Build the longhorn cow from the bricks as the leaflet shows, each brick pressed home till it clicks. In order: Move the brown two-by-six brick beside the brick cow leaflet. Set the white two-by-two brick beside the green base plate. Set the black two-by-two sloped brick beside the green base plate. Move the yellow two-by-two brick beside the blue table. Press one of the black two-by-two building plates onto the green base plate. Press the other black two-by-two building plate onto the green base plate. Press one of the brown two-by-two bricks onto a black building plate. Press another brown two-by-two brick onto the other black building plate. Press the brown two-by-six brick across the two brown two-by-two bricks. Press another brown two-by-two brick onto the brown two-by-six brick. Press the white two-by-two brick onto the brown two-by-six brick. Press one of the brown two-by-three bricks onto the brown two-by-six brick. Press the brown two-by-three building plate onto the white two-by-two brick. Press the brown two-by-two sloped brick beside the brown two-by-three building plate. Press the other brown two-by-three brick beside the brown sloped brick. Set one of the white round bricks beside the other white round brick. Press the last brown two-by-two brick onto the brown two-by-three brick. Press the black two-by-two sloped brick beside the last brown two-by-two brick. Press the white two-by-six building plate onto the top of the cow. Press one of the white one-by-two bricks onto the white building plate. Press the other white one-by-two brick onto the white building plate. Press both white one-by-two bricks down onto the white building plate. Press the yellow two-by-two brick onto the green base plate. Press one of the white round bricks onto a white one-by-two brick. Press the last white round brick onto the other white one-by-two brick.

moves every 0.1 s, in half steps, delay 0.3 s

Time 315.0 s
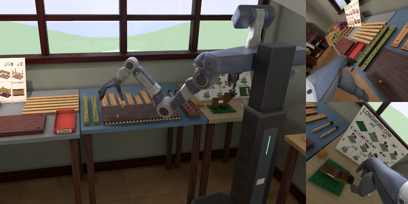C523 R630658703502600491480509598025t514519624i515574625m506543574r490540566l479540559e709628682 L445656635500600500599500487096t515512623i521394624m504394625r487393622l472396602e521660618

B506546455
B508554447
B508558443
B508557443
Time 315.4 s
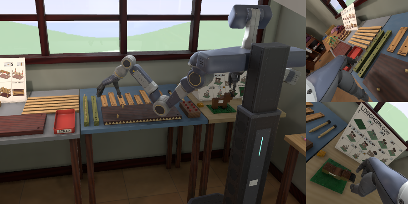C523 R628658698501600491489509599025t514519624i515574625m506543574r490540566l479539560e704628669 L437655648500600500597500477096t515512623i521394624m504394625r487393622l472396602e511660624

B508553447
B507545454
B505534465
R506500498498500501500 B502521479
